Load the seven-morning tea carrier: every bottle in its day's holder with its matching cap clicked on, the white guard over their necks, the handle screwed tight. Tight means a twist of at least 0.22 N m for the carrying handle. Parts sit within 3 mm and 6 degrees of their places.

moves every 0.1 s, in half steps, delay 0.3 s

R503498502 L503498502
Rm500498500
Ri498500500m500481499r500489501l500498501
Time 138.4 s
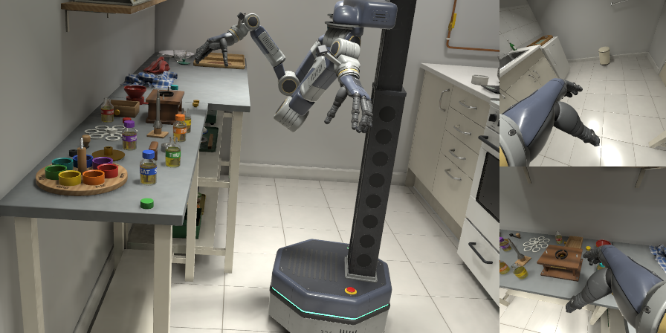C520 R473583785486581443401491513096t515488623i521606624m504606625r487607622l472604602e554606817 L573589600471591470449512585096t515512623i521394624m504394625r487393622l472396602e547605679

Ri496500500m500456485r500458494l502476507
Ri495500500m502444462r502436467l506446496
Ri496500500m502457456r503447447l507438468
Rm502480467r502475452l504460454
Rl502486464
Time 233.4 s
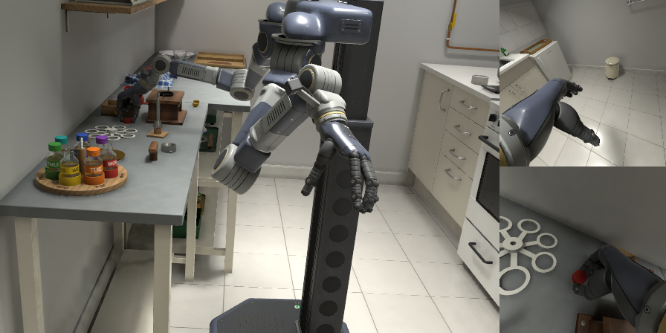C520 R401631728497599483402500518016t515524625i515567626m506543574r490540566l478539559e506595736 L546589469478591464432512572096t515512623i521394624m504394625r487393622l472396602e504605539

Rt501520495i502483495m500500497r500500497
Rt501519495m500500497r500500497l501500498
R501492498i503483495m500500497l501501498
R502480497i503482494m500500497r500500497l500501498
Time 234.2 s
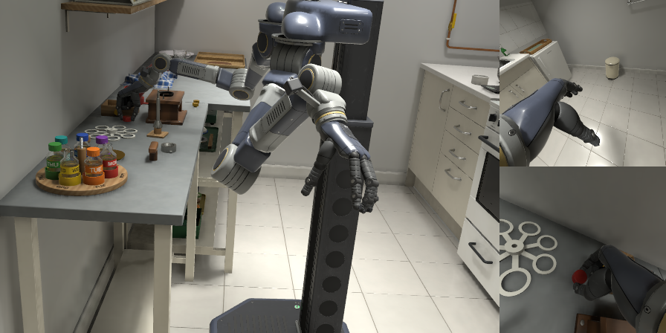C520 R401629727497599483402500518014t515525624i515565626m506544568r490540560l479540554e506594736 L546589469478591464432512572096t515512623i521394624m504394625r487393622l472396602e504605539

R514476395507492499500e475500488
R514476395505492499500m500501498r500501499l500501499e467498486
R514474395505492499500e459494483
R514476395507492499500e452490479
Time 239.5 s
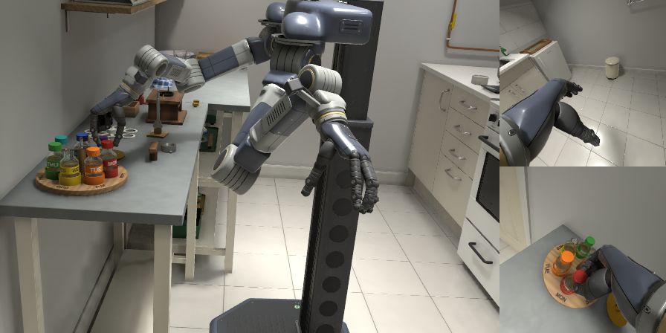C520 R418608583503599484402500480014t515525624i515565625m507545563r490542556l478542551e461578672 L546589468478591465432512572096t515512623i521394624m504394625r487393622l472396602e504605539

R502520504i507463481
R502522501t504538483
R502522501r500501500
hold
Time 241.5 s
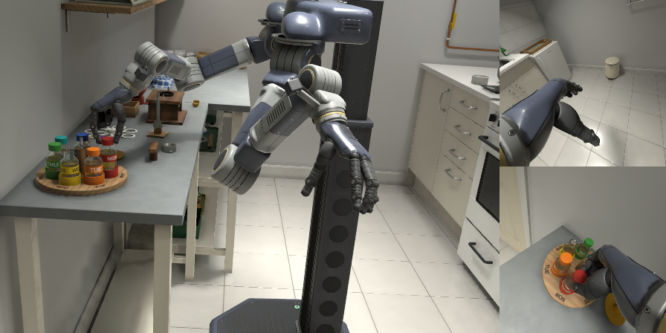C520 R419606583503599484402500480014t517525625i515565625m507545563r490543556l478542551e461577672 L546589468478591465432512572096t515512623i521394624m504394625r487393622l472396602e504605539

R502506504t500499500i500501500
Rt500498500i499502500
Rt500497500i500503500
Rt500493500i500508500m500500502r500499502l500499501
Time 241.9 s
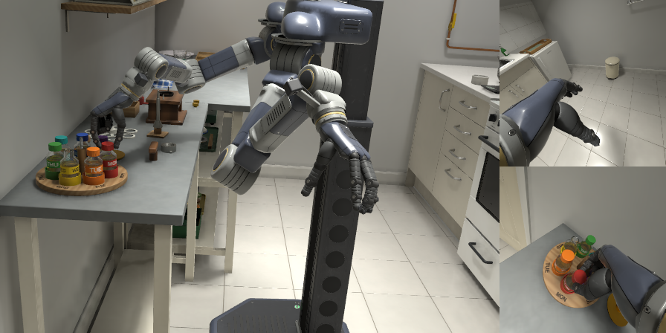C520 R419609584503599484402500480016t516524625i515566626m507545563r490543556l478542551e462579672 L546589468478591465432512572096t515512623i521394624m504394625r487393622l472396602e504605539

Ri500509499m500500504r500498503l501498503
Rt499496500i500506500m500498507r500497505l501498506
Ri500502500m500499508r500499506l500500504
R501492503r500500504l500500503
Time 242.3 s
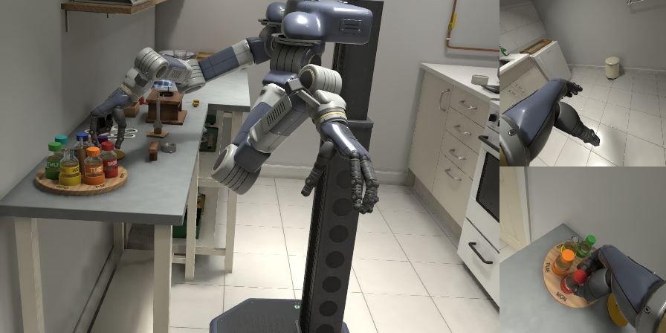C520 R419609584503599484402500480023t516520625i515572626m507545564r490542557l478541552e462579672 L546589468478591465432512572096t515512623i521394624m504394625r487393622l472396602e504605539

R501476503t499501500m500501504r500501503l500500502
R501458514r500500502
R499444538503502502500r500500502l500500502
R493446565506504501500t500498500i500502500m500500501e487476539
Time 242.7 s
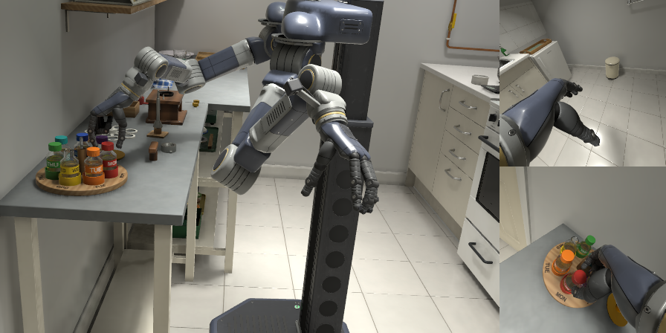C520 R418608584503599484402500480027t516517625i515576626m507543572r490541563l478540557e462578672 L546589468478591465432512572096t515512623i521394624m504394625r487393622l472396602e504605539

R490470591507504499500r500500501e492490558
R488494606509506500500r500499501l501499501e502508573
R488506610509506500500e512518576
R489508609509504500500e517516576
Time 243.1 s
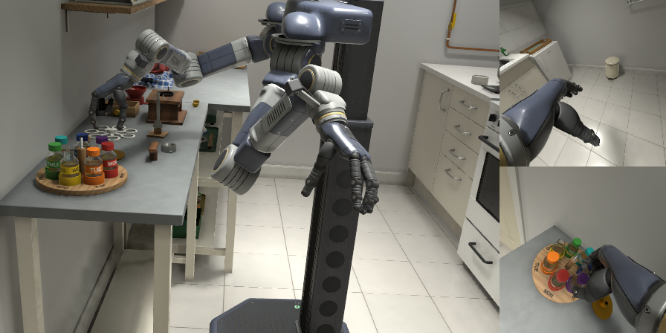C520 R417598594502599486402499482028t515517625i515577626m507544574r490541565l478540559e459574677 L546589468478591465432512572096t515512623i521394624m504394625r487393622l472396602e504605539

R489508609509504500500e521514576
R489510609509504500500e525514574
R489510609509504500500e529514570
R488510610509504500500e533514567
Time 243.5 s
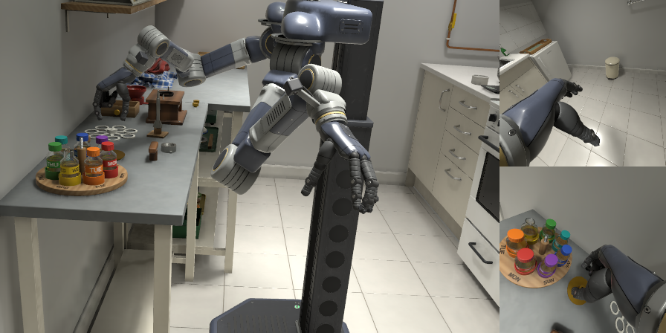C520 R414599618501600493401500486030t515516625i515578626m507544574r490540566l479539560e461577693 L546589468478591465432512572096t515512623i521394624m504394625r487393622l472396602e504605539

R488510610507506499500e537512565
R489510609507506499500e539510561
R489510609509504500500e539506557
R489510609509504500500e541506553
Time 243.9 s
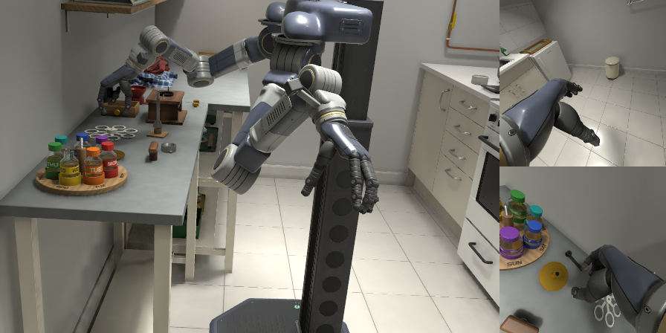C520 R410601642500600499401500489030t515516625i515578626m507544574r490540566l479539560e468581709 L546589468478591465432512572096t515512623i521394624m504394625r487393622l472396602e504605539

R489510609508506502500e541506549
R487510608508506502500e542504544
R487510608509504500500e540502539
R489508609509504500500e539500536
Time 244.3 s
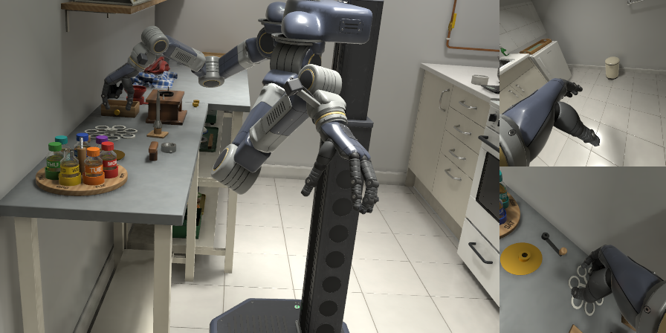C520 R407604666500600505400500493030t515516625i515578626m507544574r490540566l479539560e477583722 L546589468478591465432512572096t515512623i521394624m504394625r487393622l472396602e504605539

R489510609507506499500e537500532
R487510608507506499500e534498529
R486508609509504500500e532496525
R489508609509504500500e528494523
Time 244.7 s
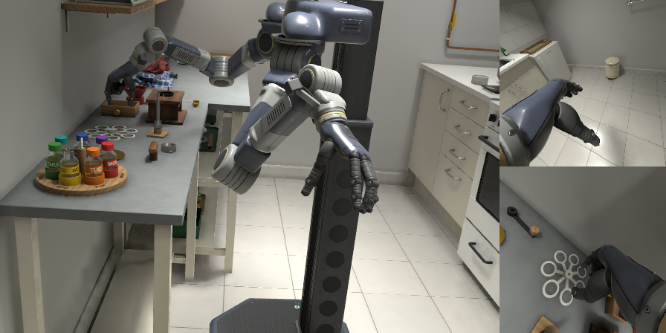C520 R404606690499599511400500497030t515516625i515578626m507544574r490540566l479539560e486583732 L546589468478591465432512572096t515512623i521394624m504394625r487393622l472396602e504605539

R489510609509506500500e525492521
R487510608509506500500e521492516
R487510608509504500500e517492514
R490510607509504500500e514490512
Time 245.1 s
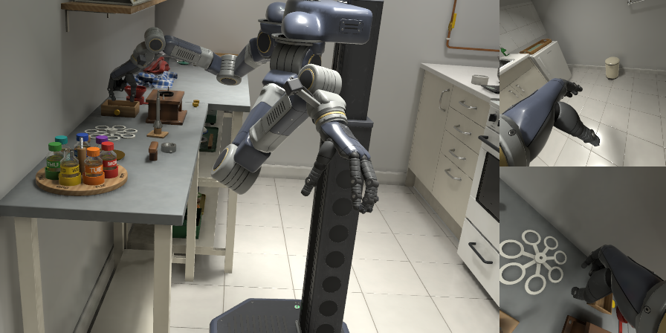C520 R401608714500599517400500500030t515516625i515578626m507544574r490540566l479539560e493582738 L546589468478591465432512572096t515512623i521394624m504394625r487393622l472396602e504605539

R490510607508506502500e507488511
R487508608508506502500
R487510608509504500500
R488510606509504500500
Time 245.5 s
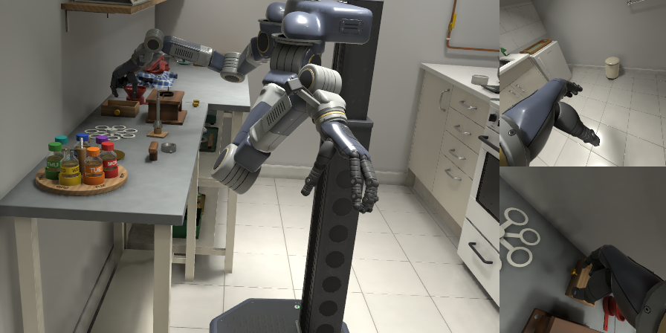C520 R397611738501597523400500504030t515516625i515578626m507544574r490540566l479539560e497580741 L546589469478591464432512572096t515512623i521394624m504394625r487393622l472396602e504605539

R488514606509506500500
R489524600509506500500e479480497
R491538589509504500500
R495544566507502499500
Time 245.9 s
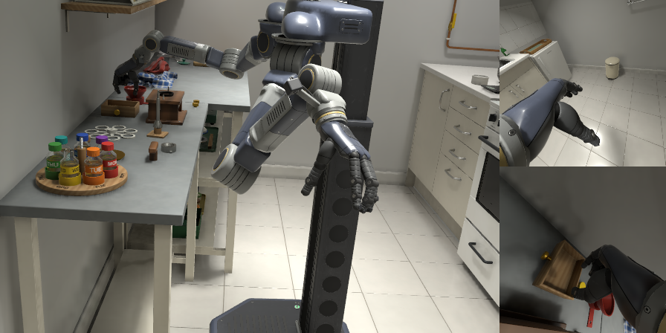C520 R394614763502596529400500508030t515516625i515578626m507544574r490540566l479539560e496577742 L546589469478591464432512572096t515512623i521394624m504394625r487393622l472396602e504605539

R497540533504502500500
R501528510
R503512499
R503502499
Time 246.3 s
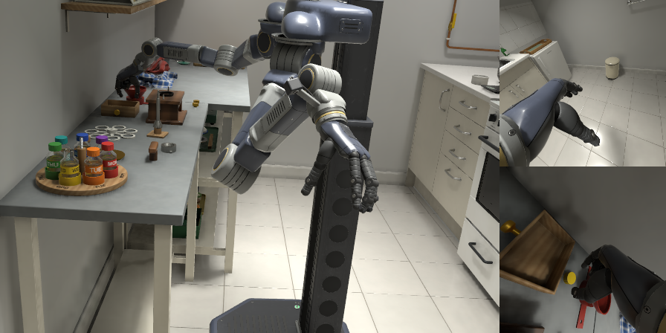C520 R392622780504594533401501511030t515516625i515578626m507544574r490540566l479539560e491574740 L546589469478591464432512572096t515512623i521394624m504394625r487393622l472396602e504605539

hold
hold
hold
hold
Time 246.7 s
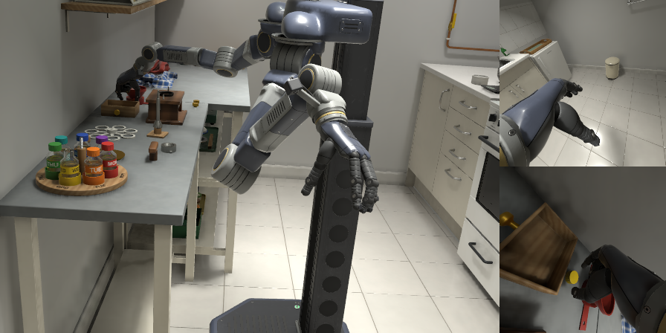C520 R392625781504594534401500511030t515516625i515578626m507544574r490540566l479539560e490576740 L546589469478591464432512572096t515512623i521394624m504394625r487393622l472396602e504605539

R501498494
hold
hold
hold
R502510504
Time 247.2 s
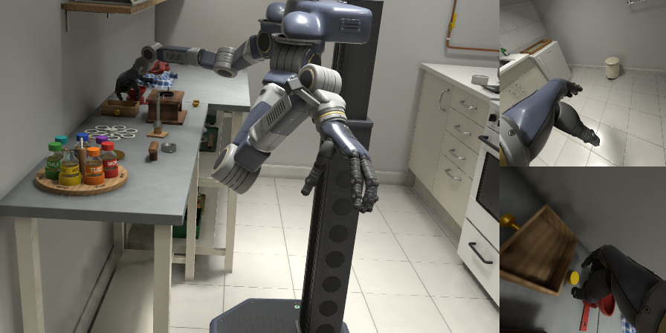C520 R392625780504594534401500511030t515516625i515578626m507544574r490540566l479539560e490576739 L546589469478591464432512572096t515512623i521394624m504394625r487393622l472396602e504605539

R503524506t500505500i500495500
R503528506t500506500i500494500
R501526505t500506500i500494500
R501514503t500506500i500494500
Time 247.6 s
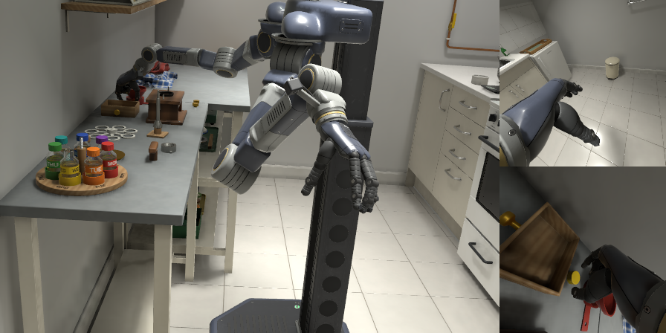C520 R392627781504594534401500511030t515516625i515578626m507544574r490540566l479539560e490576739 L546589469478591464432512572096t515512623i521394624m504394625r487393622l472396602e504605539

R503504499t500505500i500493500
Rt500506500i500493500
Rt500506500i500493500
Rt500504499i500495499
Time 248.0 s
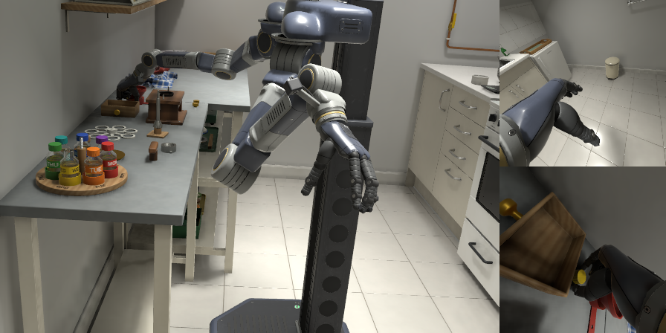C520 R392631782504594534401500511019t515523625i515570626m507544574r490540566l479539560e489577738 L546589469478591464432512572096t515512623i521394624m504394625r487393622l472396602e504605539

Rt501510497i502489497m500500498r500500498l500501498
Rt502517495i503483494m500500497r500500497l501500497
Ri503485495
Rt501511497i501491497m500500497r500500497l501500497
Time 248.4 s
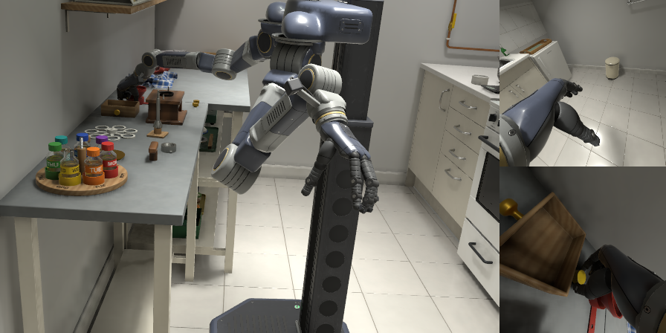C520 R392631782504594534401500511015t515525625i515566626m507544574r490540566l479539560e489578738 L546589469478591464432512572096t515512623i521394624m504394625r487393622l472396602e504605539

Rt501509498i501493498m500500497r500500497
R503496499i501492498m500500497l500500498
R502484501m500500497r500500497l500500498
R501466498t501508498m500500497l500500498
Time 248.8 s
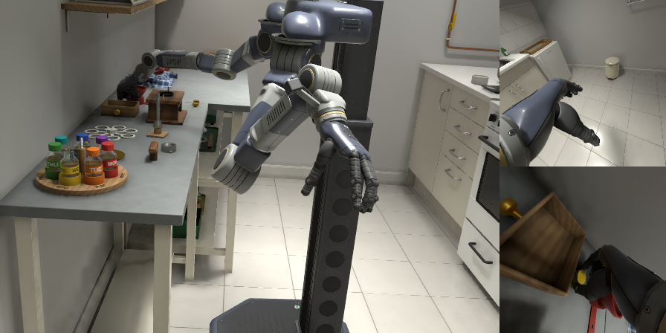C520 R392631782504594534401500511014t515526624i515566625m507544571r490540562l479539556e489578738 L546589469478591464432512572096t515512623i521394624m504394625r487393622l472396602e504605539

R504438489499496502500
R508420474497490501500m500500497r500501498l500501498e519478523
R514428443496488500500t501509498i501490498e528488523
R519448414494486499500t500511498i501489497m500501498e532504516
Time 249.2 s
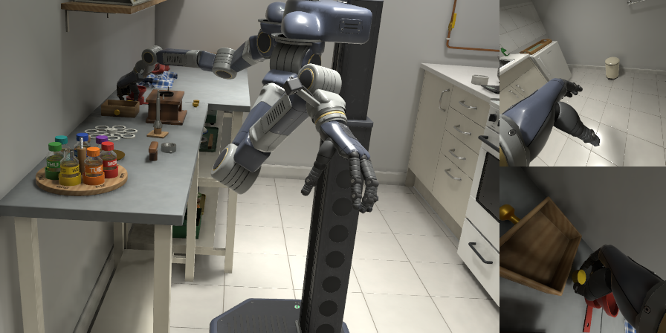C520 R392627781504594534401500510014t515526624i515566625m507544567r490540559l479539554e490577738 L546589469478591464432512572096t515512623i521394624m504394625r487393622l472396602e504605539

R521470399494486499500t501513497i502487496m500501498r500501499l500501499e530516508
R521482395496486500500t501515497i502485496e524520502
R520490392494486499500t501517496i502484496l500501499e517522498
R520490392494486499500t502518495i503483495r499501499e509518496
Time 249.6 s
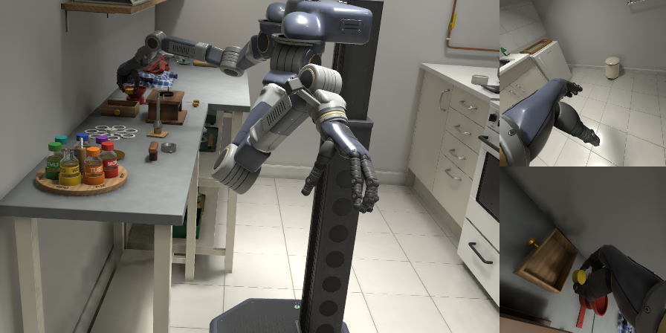C520 R395613767500595531400500501015t515526624i515566625m507545564r490541558l479540552e496575743 L546589469478591464432512572096t515512623i521394624m504394625r487393622l472396602e504605539

R520490392494486499500e503514495
R517490393494486499500i503482494r500501499e496512491
R516490392494486499500r500501499e488510489
R514490391494486499500e484508488
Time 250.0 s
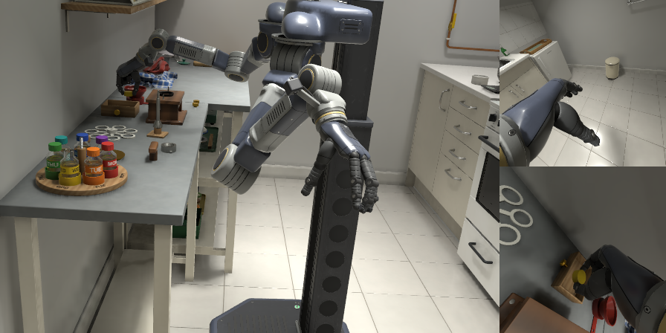C520 R399610744497596528400500490014t515526624i515566626m507545563r490542557l478541551e501580743 L546589469478591464432512572096t515512623i521394624m504394625r487393622l472396602e504605539

R513490392494486499500e477504487
R511488391495486497500t501515496i502485495r500501500
R510488393495486497500t501513497i502487496
R510490393494486499500t500508498i501492498
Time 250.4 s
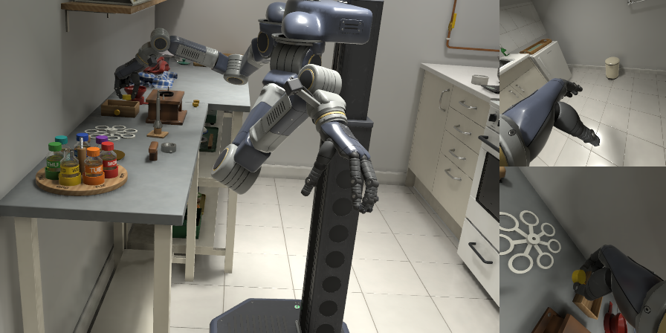C520 R402608719495597524402499480014t515526624i515565625m507545563r490543556l478541551e500582741 L546589469478591464432512572096t515512623i521394624m504394625r487393622l472396602e504605539

R507488394494486499500e460494477
R507488394494486499500e455490474
R506488393496486500500e452490468
R506490393497486498500e450490462
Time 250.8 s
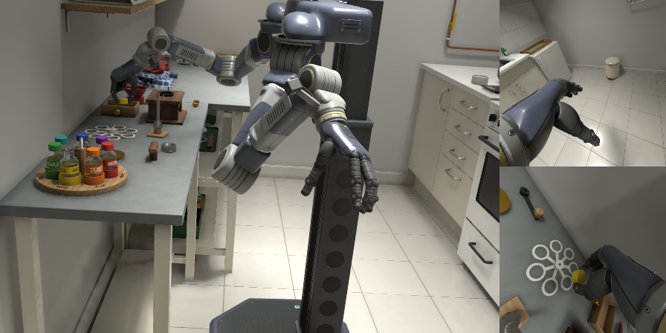C520 R404606695494598519405500469015t515525624i515566625m507545563r490543556l478541551e493583737 L546589468478591464432512572096t515512623i521394624m504394625r487393622l472396602e504605539

R503488394495486497500e449490457
R501488393494486499500e449488452
R501488393494486499500e449486448
R500488394495486497500e451486445
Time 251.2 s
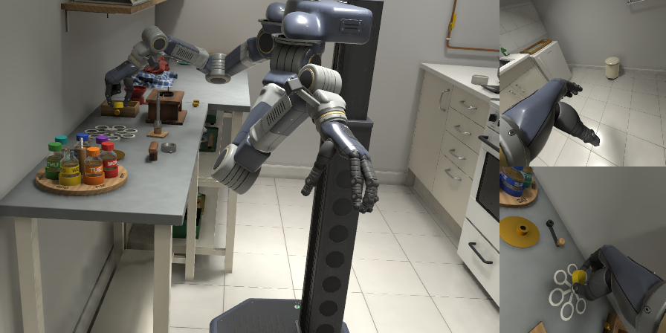C520 R405604671493599516409500459015t515525624i515566625m507545563r490543556l478541551e483581730 L546589468478591464432512572096t515512623i521394624m504394625r487393622l472396602e504605539

R499488396495486497500e452484438
R499488393496486500500e456482436
R497490392496486500500e459482431
R496490394495486497500e462480425
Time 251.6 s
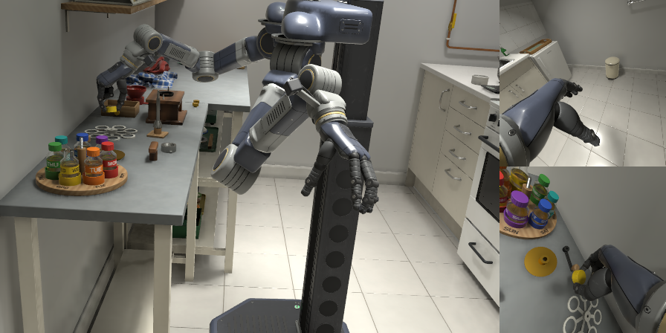C520 R405601647494599511414501450015t515525624i515566625m507545563r490543556l478541551e472578719 L546589468478591465432512572096t515512623i521394624m504394625r487393622l472396602e504605539

R495488396495486497500e467480424
R493488395494486499500t501511498i502490497e472480420
R490488396496486500500t501512498i502488497e476474417
R490488396496486500500t501514497i502487496
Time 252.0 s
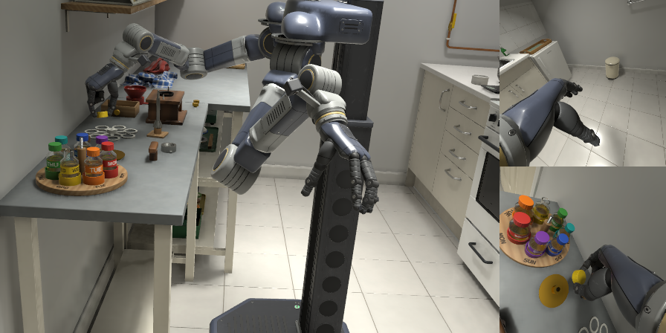C520 R404599623495600508420501441015t515525624i515566625m507545563r490543556l478541551e462573704 L546589468478591465432512572096t515512623i521394624m504394625r487393622l472396602e504605539

R490488396495488497500t502516496i502485496
R489488395495486497500t501517495i502483495
R486490395496486500500t502518495
R486494400496486500500
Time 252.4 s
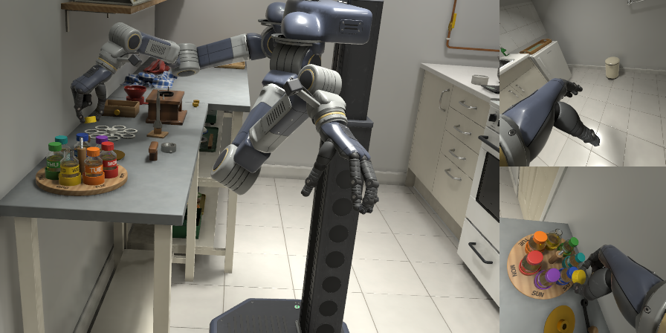C520 R402597599497600504426500432015t515526624i515566625m507545563r490543556l478541551e457568685 L546589468478591465432512572096t515512623i521394624m504394625r487393622l472396602e504605539

R488512412497488498500i503482494
R489530427497490498500
R494538458496492500500
R498534487
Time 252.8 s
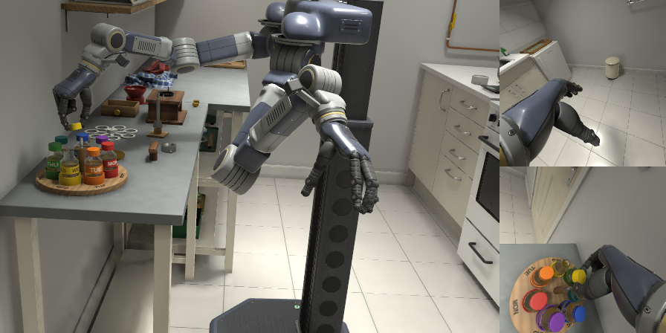C520 R399596575499600502434501425014t515526624i515566625m507545563r490543556l478541551e458561662 L546589468478591465432512572096t515512623i521394624m504394625r487393622l472396602e504605539

R499522506
Rt500512497i502487497
Rt500508498i501492498
hold
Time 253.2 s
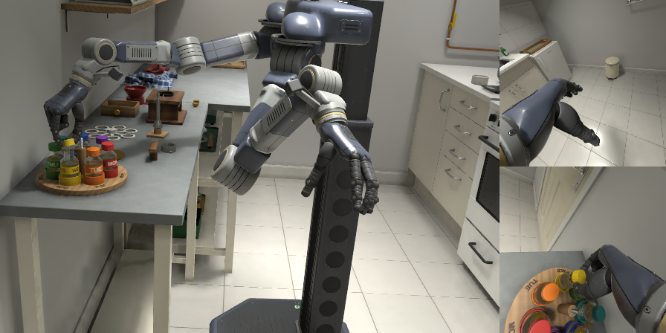C520 R398604567500600500438500422014t516526624i515565625m507545563r490543556l478541551e463559648 L546589468478591465432512572096t515512623i521394624m504394625r487393622l472396602e504605539

hold
hold
hold
R505498507
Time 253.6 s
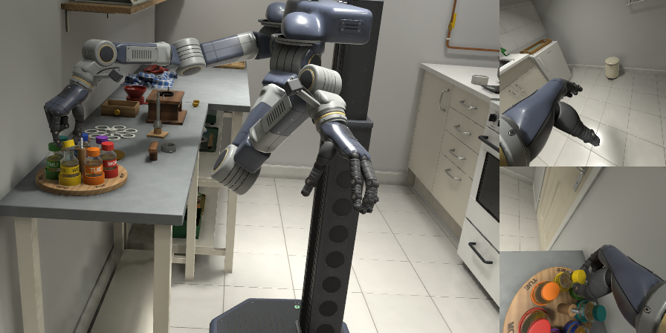C520 R398604567500600500437500422015t515525624i515566625m507545563r490543556l478541551e463560648 L546589468478591465432512572096t515512623i521394624m504394625r487393622l472396602e504605539

hold
hold
hold
R501506503
R499514502
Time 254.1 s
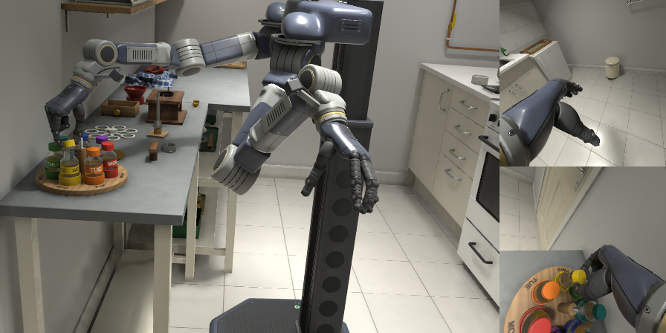C520 R398604568500600500437500422015t515525624i515566625m507545563r490543556l478541551e463560649 L546589468478591465432512572096t515512623i521394624m504394625r487393622l472396602e504605539

R503512499
R508504498502498501500
R511500497
R511500497504500505500
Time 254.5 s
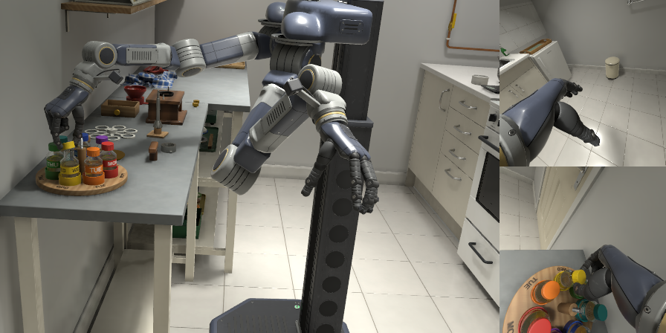C520 R398606568500600500437500422015t515525624i515566625m507545563r490543556l478541551e463561649 L546589468478591465432512572096t515512623i521394624m504394625r487393622l472396602e504605539

R511500497510500515500
R511500497518500524500e501498498
R509500496522500526500e505492491
R508500498520500525500e505494487
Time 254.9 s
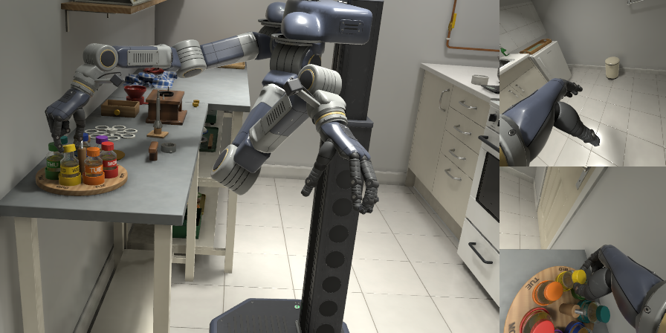C520 R399607567498600502438500422015t515525624i515566625m507545563r490543556l478541551e464561648 L546589468478591465432512572096t515512623i521394624m504394625r487393622l472396602e504605539

R504502500516500521500
R503502502512500516500
R502500504507500508500
hold
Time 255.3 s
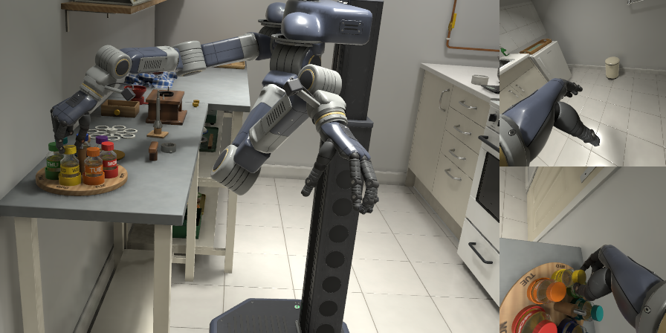C520 R400607566480597516438500422015t515525624i515566625m507545563r490543556l478541551e464561647 L546589468478591465432512572096t515512623i521394624m504394625r487393622l472396602e504605539

hold
R503498502
R503500502t500510498i502489497m500500501r500499501l501500501
R503508502t501516496i503483495
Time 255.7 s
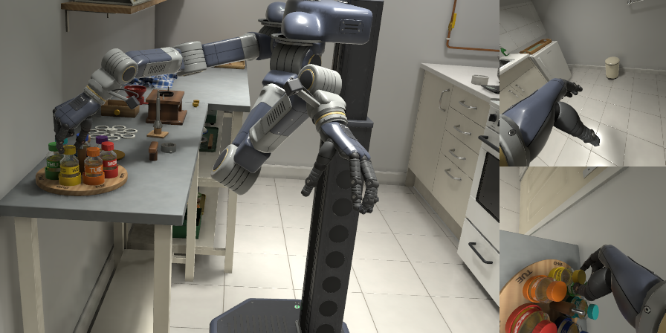C520 R399608566473594522438500422015t515525624i515566625m507545563r490543556l478541551e465561646 L546589468478591465432512572096t515512623i521394624m504394625r487393622l472396602e504605539

R502516504t501518495i503481494
R502518504t501519495r500501499
R502522504t502521494i503480493m500500499l500500499
Rt503524492i504476491
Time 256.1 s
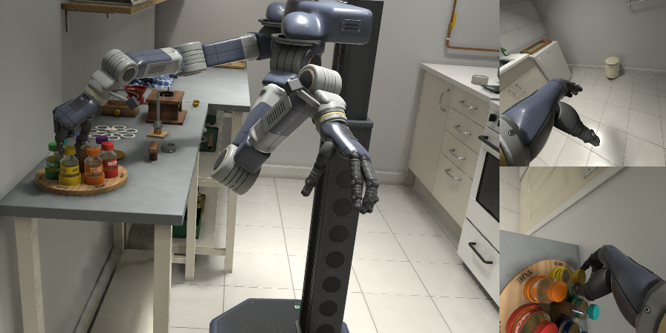C520 R400608566473594522438500422015t515526624i515566625m507545563r490542557l479541552e465561646 L546589468478591465432512572096t515512623i521394624m504394625r487393622l472396602e504605539

R501518505t505528491i505473489
Rt506531489i506469487
Rt507535486i507466484
R503514506
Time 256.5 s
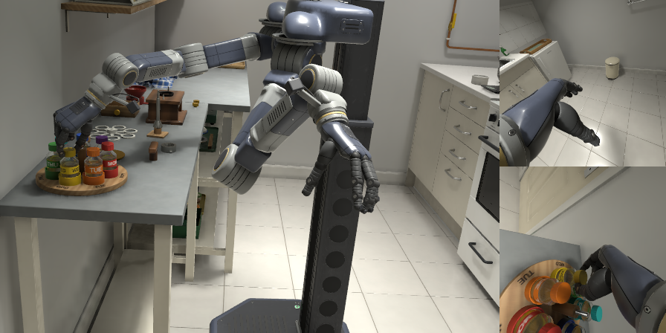C520 R400610566472594521438499422014t513526624i515565625m507545563r490543556l478541551e465562646 L546589468478591464432512572096t515512623i521394624m504394625r487393622l472396602e504605540

R503500506t506531489i505471488
R501486505t506527491i505474490
R501476505t505524492i504476491
R504472505t503520494i499480493
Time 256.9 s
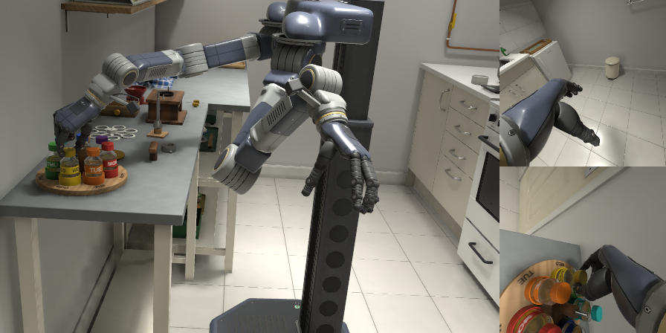C520 R400610566472594521438499422013t513527624i515565625m507545563r490543556l478541551e465562646 L546589468478591465432512572096t515512623i521394624m504394625r487393622l472396602e504605540

R504480505t503516496i496484495
Rt503513497i500487496
R503496502t501509498i501491498
Rt501509498
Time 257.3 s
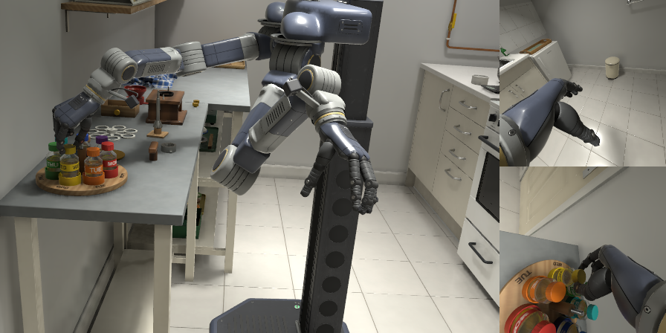C520 R399607566473594521438500422014t515526624i517565625m507545563r490543556l478541551e464560646 L546589468479591465432512572096t515512623i521394624m504394625r487393622l472396602e504605539

Rt500509498
Ri501491498
hold
R502508504
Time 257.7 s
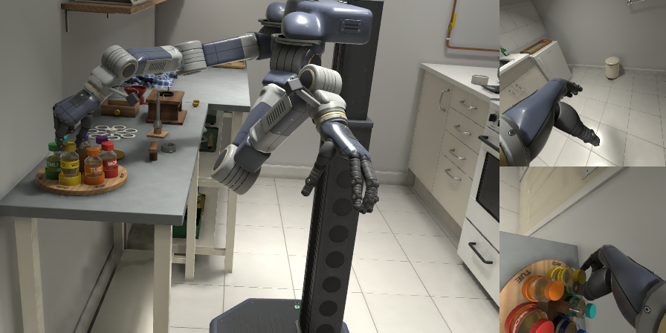C520 R400606566473594522438500422015t517525624i515566625m507545563r490543556l478541551e464560646 L546589468478591465432512572096t515512623i521394624m504394625r487393622l472396602e504605539

R502518504t500507499i501493498
R503518502t500502500i500497500
R502508501t500499500i500501500
Rt500498500i500502500
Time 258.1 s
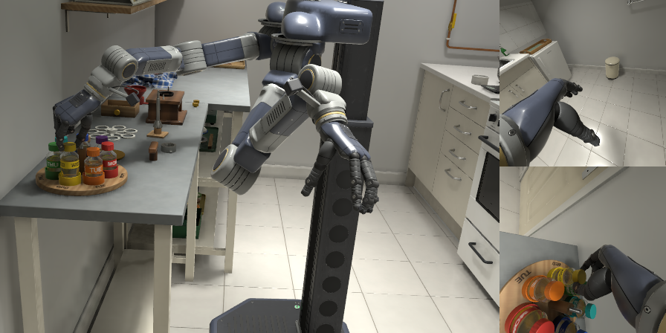C520 R400606566473594521438500422015t517526624i515566626m507545563r490543556l478541551e464560646 L546589468478591465432512572096t515512623i521394624m504394625r487393622l472396602e504605539

Rt500497500i500503500
Rt500496500i500504500
Rt499494500i500508500m500499505r500500503l501498502
R502500504m500498507r500497506l500498505
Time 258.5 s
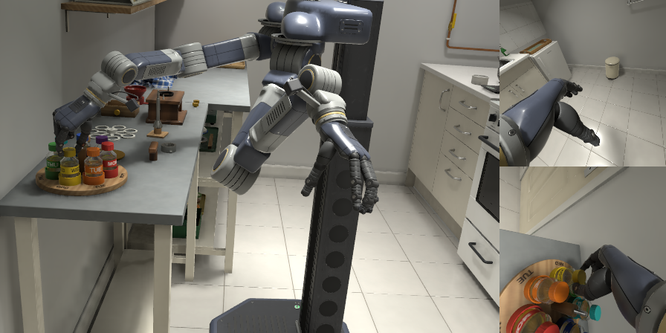C520 R399609566473594522438500422017t516524625i515568626m507545563r490543556l478541551e465562646 L546589468478591465432512572096t515512623i521394624m504394625r487393622l472396602e504605539

Rt499497500m499498508r500498504
Ri500501500m499500506r500498506
R503488502m499501505r500499505l500500502
R506472501m500501503
